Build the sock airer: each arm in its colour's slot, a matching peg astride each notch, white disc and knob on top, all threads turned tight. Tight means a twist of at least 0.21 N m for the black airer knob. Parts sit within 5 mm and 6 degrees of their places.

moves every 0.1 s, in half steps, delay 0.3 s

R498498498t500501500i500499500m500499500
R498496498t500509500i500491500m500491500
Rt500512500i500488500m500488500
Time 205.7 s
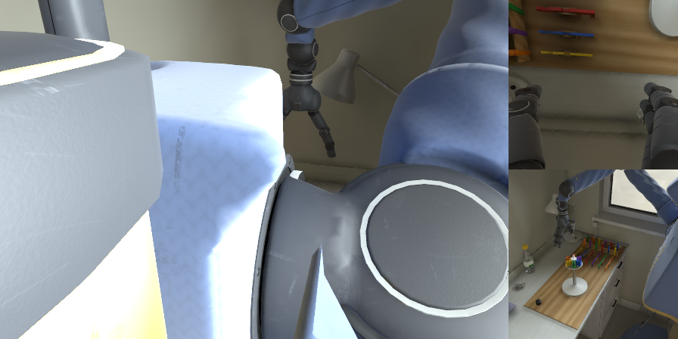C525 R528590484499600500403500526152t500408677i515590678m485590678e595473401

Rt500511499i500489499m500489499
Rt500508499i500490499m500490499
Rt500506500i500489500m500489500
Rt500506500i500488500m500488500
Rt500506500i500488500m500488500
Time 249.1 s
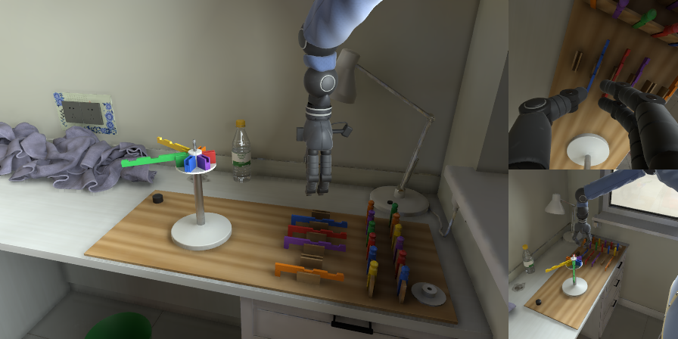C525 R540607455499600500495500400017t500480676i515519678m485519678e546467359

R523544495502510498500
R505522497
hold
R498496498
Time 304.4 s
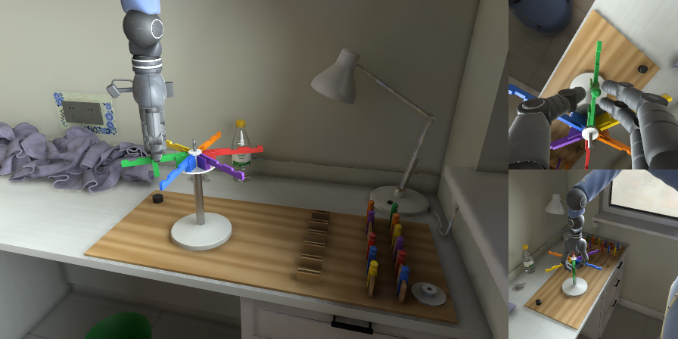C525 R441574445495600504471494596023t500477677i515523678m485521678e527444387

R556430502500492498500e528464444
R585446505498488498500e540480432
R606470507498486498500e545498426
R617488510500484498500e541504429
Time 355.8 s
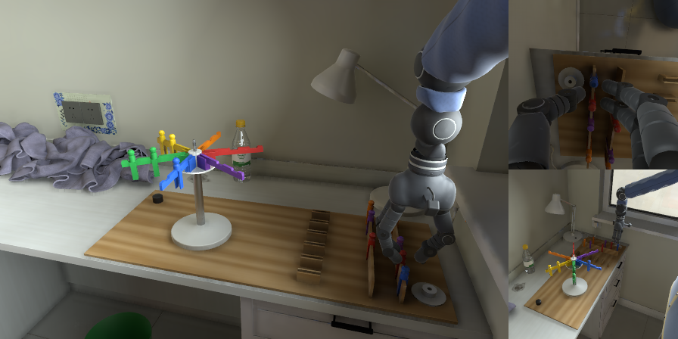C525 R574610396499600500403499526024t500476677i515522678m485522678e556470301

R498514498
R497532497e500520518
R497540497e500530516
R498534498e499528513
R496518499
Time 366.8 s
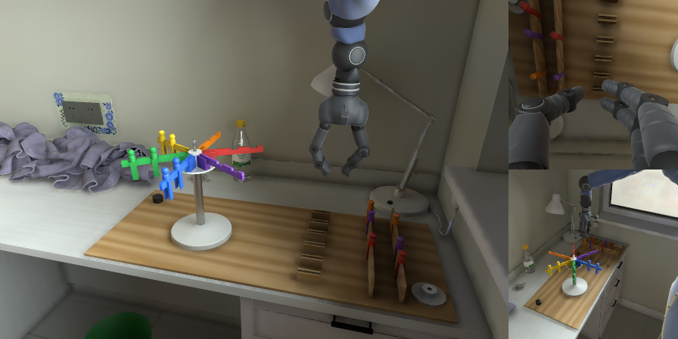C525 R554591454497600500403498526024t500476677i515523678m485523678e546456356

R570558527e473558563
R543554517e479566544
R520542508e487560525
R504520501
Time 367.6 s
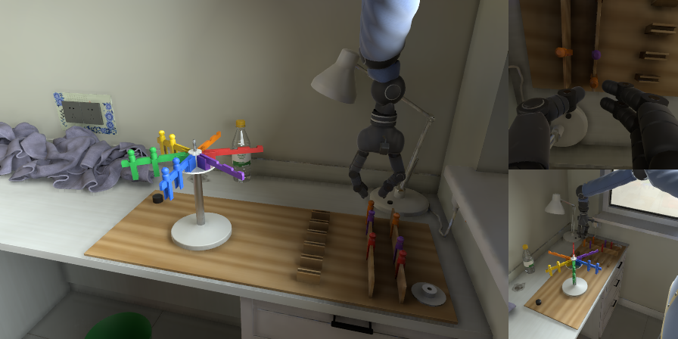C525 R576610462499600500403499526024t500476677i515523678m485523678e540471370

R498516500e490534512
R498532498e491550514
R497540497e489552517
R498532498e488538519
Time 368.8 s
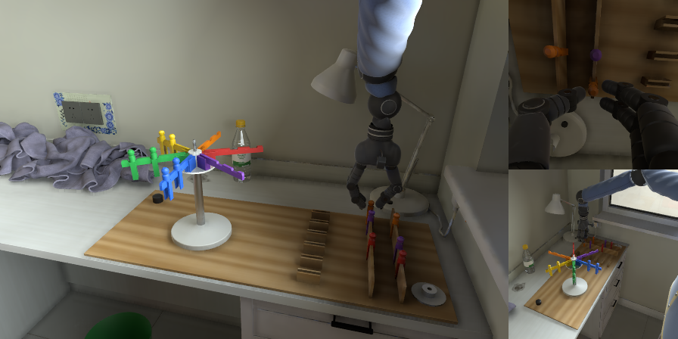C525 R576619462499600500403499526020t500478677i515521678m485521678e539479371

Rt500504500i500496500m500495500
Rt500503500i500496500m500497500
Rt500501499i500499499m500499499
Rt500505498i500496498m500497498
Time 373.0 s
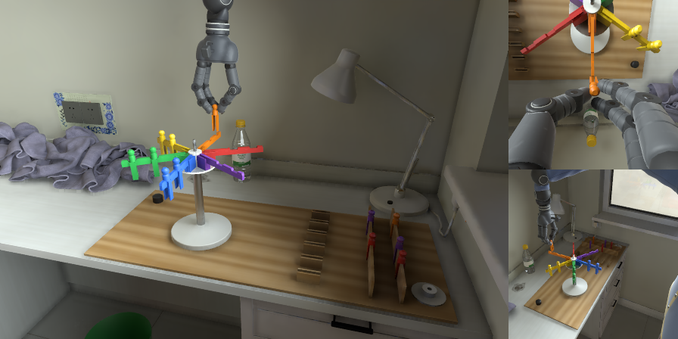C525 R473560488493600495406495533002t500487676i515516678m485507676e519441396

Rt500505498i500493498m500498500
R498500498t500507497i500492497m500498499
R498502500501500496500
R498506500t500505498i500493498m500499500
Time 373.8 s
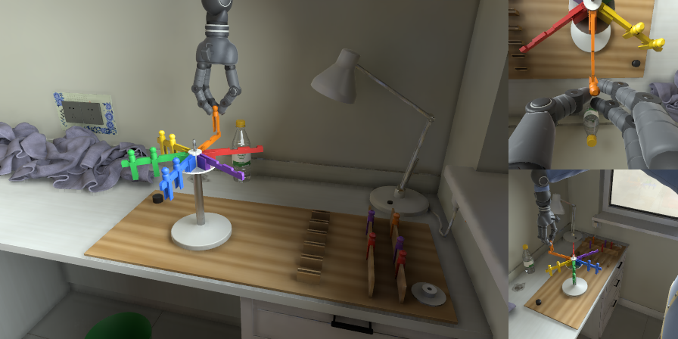C525 R473561489495600495406496533002t500487676i515516678m485506676e518441397

R498536498500494500500
R495534497500492500500t500503499i500494498
R495528497502492500500m500501501
R497518497502494500500t500502499i500495498m500502501
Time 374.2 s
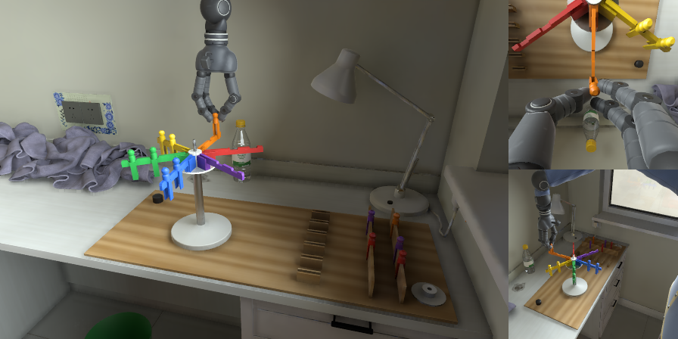C525 R472566489495600496405497531002t500487676i515516678m485506676e518444398

R497510497500496500500t500501499
R497504497500496500500i500496499
hold
R498498498t500505499i500494498m500499500
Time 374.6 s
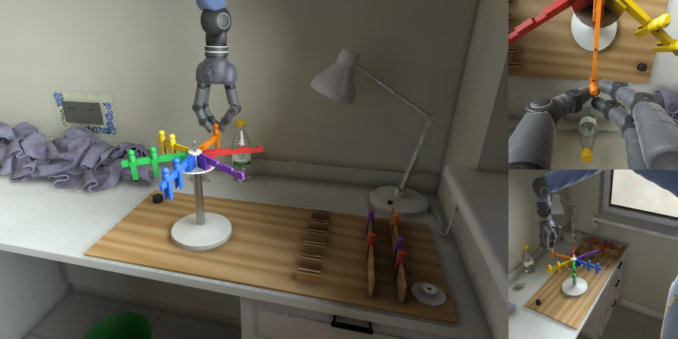C525 R472573489496600496403497526003t500486677i515515678m485508677e518448399

R498498498t500507498i500492497m500497499
hold
Rt500505498i500493497m500499499
Rt500503499i500494498m500501500
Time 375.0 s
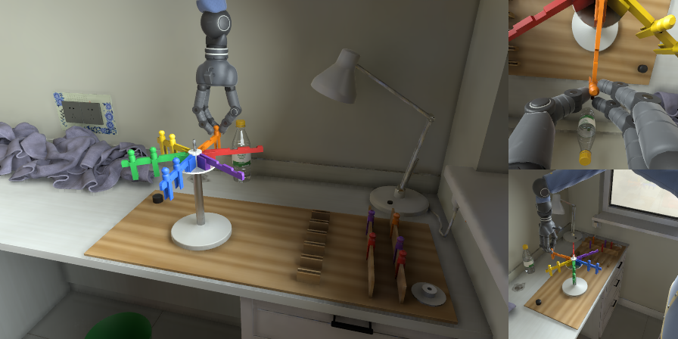C525 R472574489496600496403497524004t500486676i515515678m485509677e518448399

R497496497t500502499i500495498m500502501
Rt500501500m500503501e497498503
Ri500496499
hold
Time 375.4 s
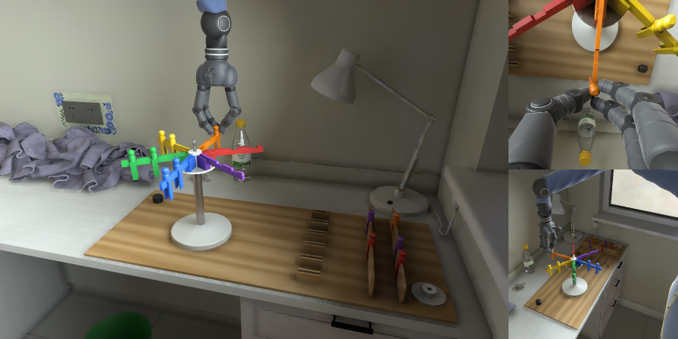C525 R472574489496600496403497524002t500487676i515516678m485507676e518448399

Ri500497499
Rt500501499i500498499
Rt500501500i500499500
Rt500499500i500501500
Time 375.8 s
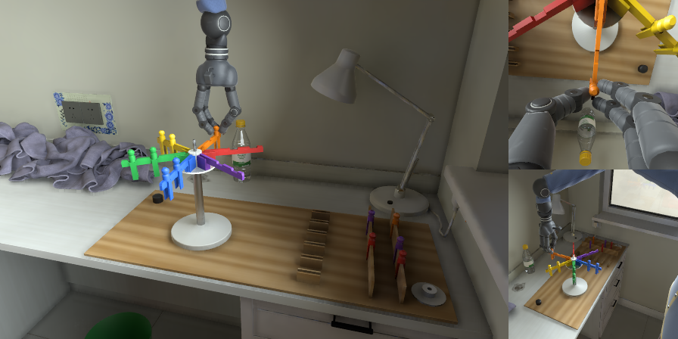C525 R472574489496600496403497524005t500485677i515516679m485509677e518447399

Rt500498500i500502500m500502500
Rt500496500i500503500m500504500
Rt500495500i500504500m500505500
Rt500492500i500506500m500510501
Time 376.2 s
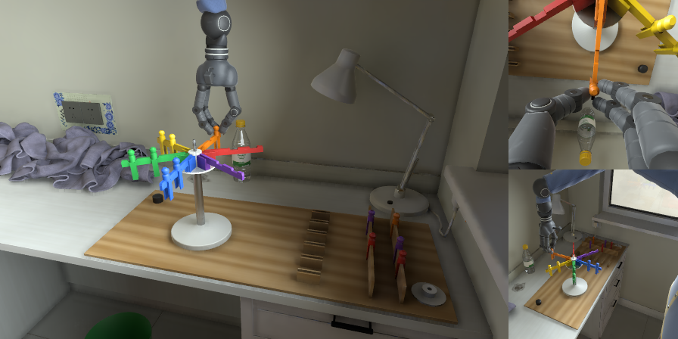C525 R472574489496600496403497524005t500485677i515516679m485510677e518447399

Rt500494500i500504500m500509501
Ri500502499
Rm500503500
R498492498
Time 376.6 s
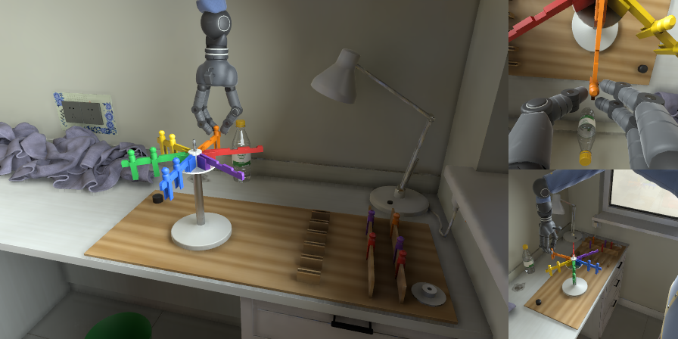C525 R472574489496600496403497524017t500479677i515521679m485515678e518447399

R498474498m500501500
R501452496t500501499
R524438486
R554438477
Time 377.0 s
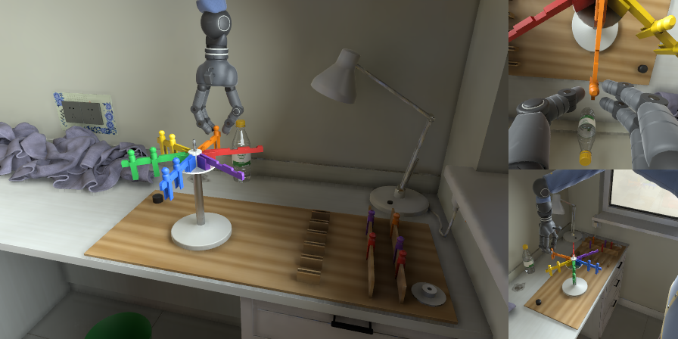C525 R472574489496600496403497524024t500475677i515523678m485522678e518447399

R583456467e536480451
R599480459e543490443
R605500458e543502443
R607514457502502498500e541512446
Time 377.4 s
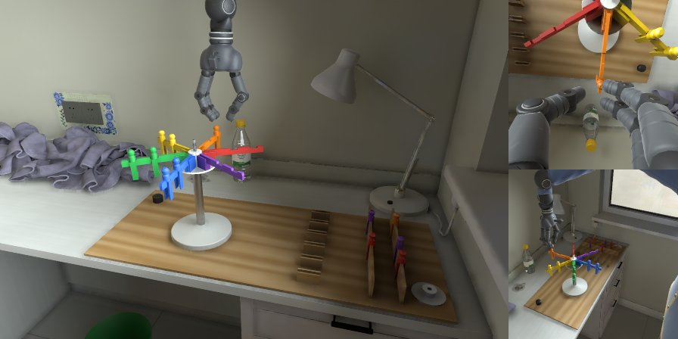C525 R478563486496600496403497524023t500477676i515523678m485522678e521442393

R603524458
R601528459
R601534459
R599538459502500498500e528522459
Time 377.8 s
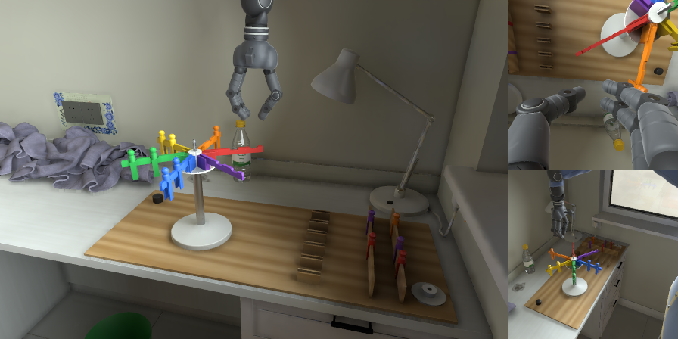C525 R500562478496600497403496525023t500477676i515523678m485522678e531441380

R599542459
R599542459501500496500
R597546460501502496500
R596546460e525550464
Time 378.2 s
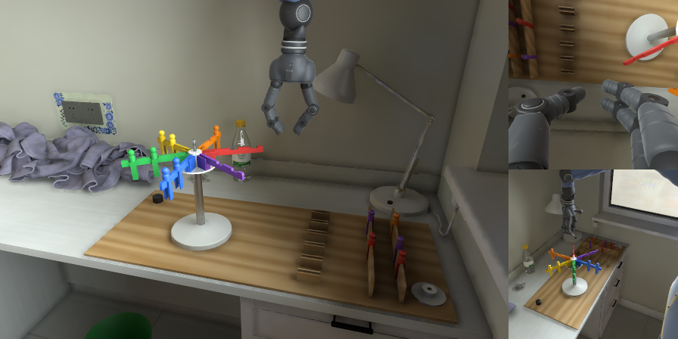C525 R525571469496600497403497525023t500477676i515523678m485522678e539446367

R596546460503500497500e522552468
R597548460
R596548462
R594546462502502498500e512554481
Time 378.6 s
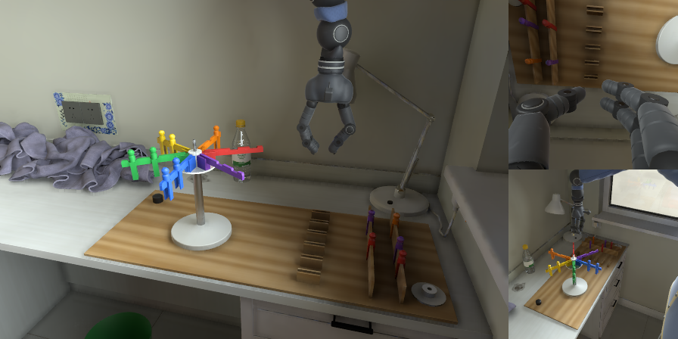C525 R547582461497600498403498526023t500477676i515523678m485522678e545455359

R594550460
R594554460
R583556467502500498500
R569558470
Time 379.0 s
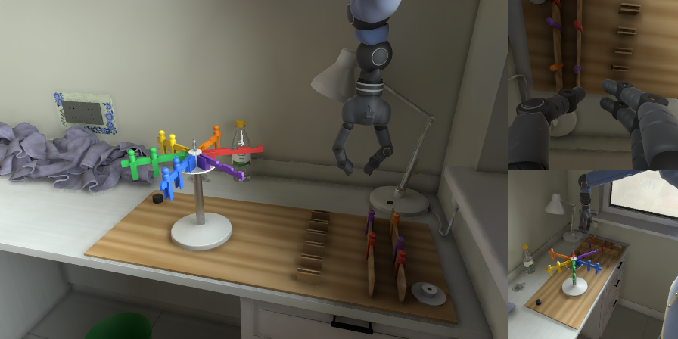C525 R565591454498600499403498526023t500477676i515523678m485522678e547461355

R545552480
R523538491501500496500
R505518497
R497504497502500498500
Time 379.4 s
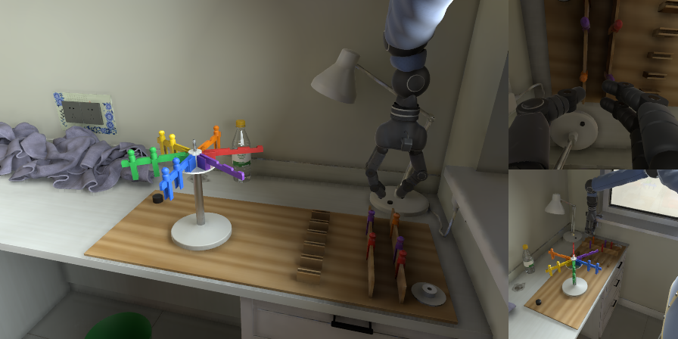C525 R584604447498600499404498526023t500476676i515523678m485522678e547470354

R495496497
hold
hold
hold
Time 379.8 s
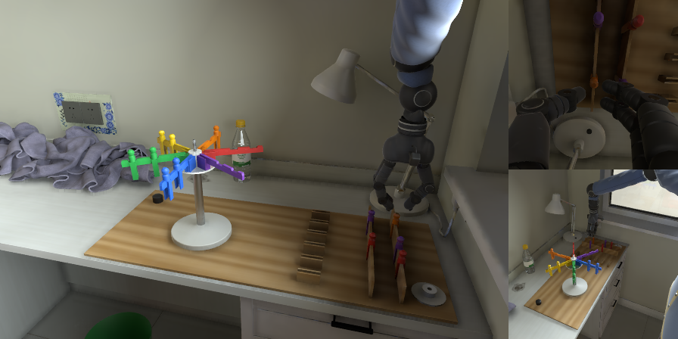C525 R587610446499600500403499526023t500476676i515523678m485522678e547473355

R496496501
hold
hold
R498496498
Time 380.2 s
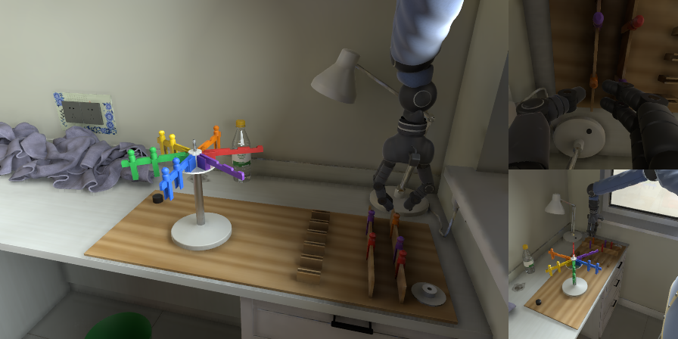C525 R587610446499600500403499526023t500476676i515523678m485522678e547473355

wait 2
R498514498
R498530498e487522525
R498538498
R498532498
R497518495
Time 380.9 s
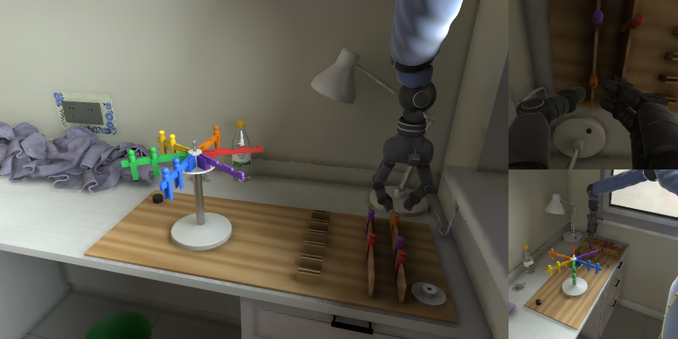C525 R587613446499600500403499526023t500476676i515523678m485522678e546475357

R497502497
hold
Rt500503500i500496500m500495500
Rt500504500
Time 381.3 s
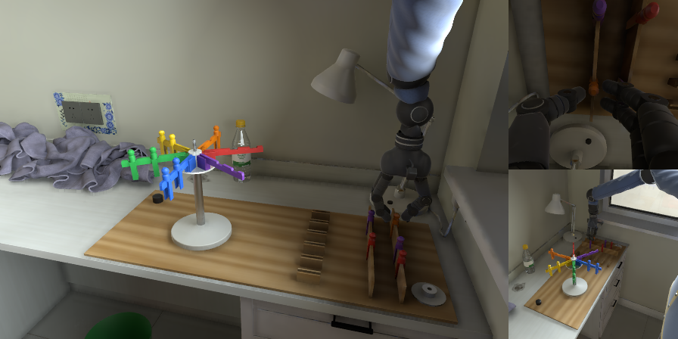C525 R587619446499600500403499526023t500476676i515523678m485522678e546477358

Rt500504500i500495500m500495500
Rt500504500i500495500m500494500
Rt500504500i500495500m500495500
Rt500504500i500495500
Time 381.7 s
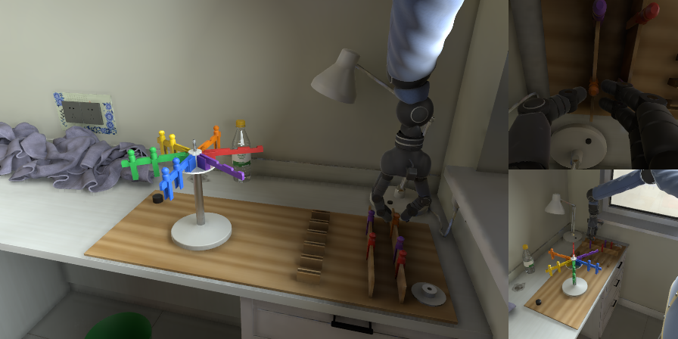C525 R587619446499600500403499526018t500479676i515520678m485519678e546477358

Rt500500501i500499500
Rt500503499i500497499m500497499
Rt500507496i500494497m500494497
Rt500510496i500493497m500493497
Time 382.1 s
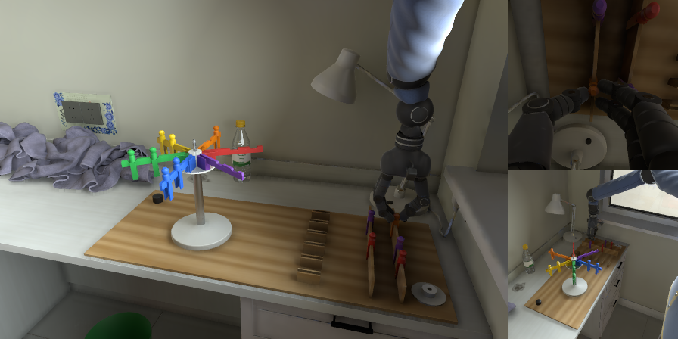C525 R587619446499600500403499526009t500483676i515515678m485513678e546477358

Rt500508497i500493497
Ri500491497m500496499
hold
Rt500507497
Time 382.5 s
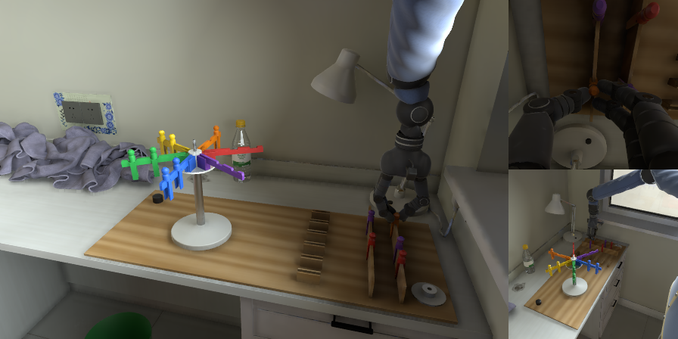C525 R587619446499600500403499526003t500485675i515515678m485508676e546477358

hold
Ri500490497
hold
hold
R497496497
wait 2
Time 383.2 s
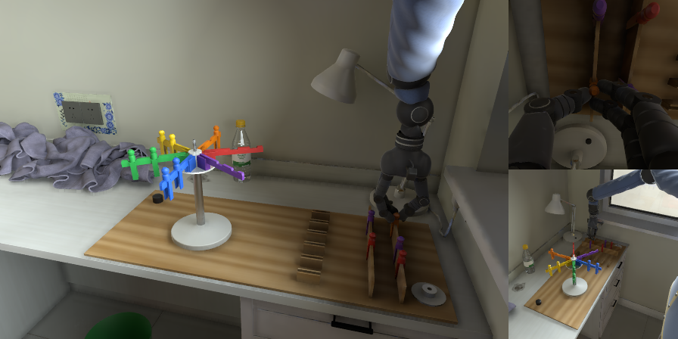C525 R587619446499600500403499526001t500486675i515515678m485504675e546477358

hold
R497472497
R495446497
R492416500
